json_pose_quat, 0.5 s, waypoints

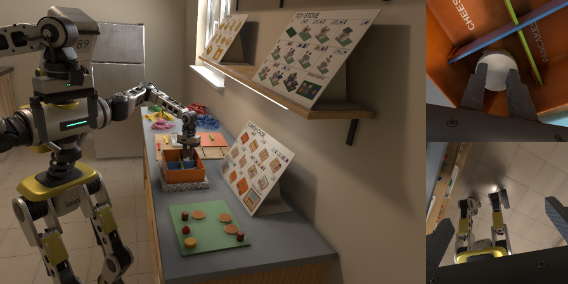R 420 -201 452, 0 0 -100, 0 -100 0, 110. L 203 515 69, 0 1 -100, -98 -18 0, 24. Base. Camera 1041 -545 697, -51 78 -37, 82 57 7
{"right": {"position": [0.420, -0.201, 0.452], "rotation": [0.002, -1.000, 0.000, -0.001], "gripper": 0.110}, "left": {"position": [0.203, 0.515, 0.069], "rotation": [0.003, -0.768, 0.641, 0.000], "gripper": 0.024}, "base": [0.000, 0.000, 0.000]}

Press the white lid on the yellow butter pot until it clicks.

{"right": {"position": [0.421, -0.198, 0.453], "rotation": [0.001, -1.000, 0.000, 0.000]}, "left": {"position": [0.204, 0.513, 0.109], "rotation": [-0.001, -0.767, 0.641, 0.000]}}
